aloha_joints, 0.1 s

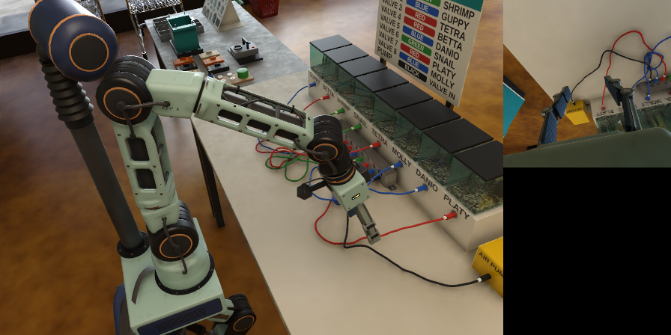R joints 0 -4 -23 120 8 45 -27, 437 -138 218, 34 -1 -94, 1 100 0, 80. Torso joints 273. Base. Camera 54 -683 929, 20 75 -63, 94 -34 -10
[0.000, -0.062, -0.397, 2.096, 0.145, 0.787, -0.479, 0.58, 0.273, 0.000, 0.000, 0.000]

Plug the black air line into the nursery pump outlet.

done
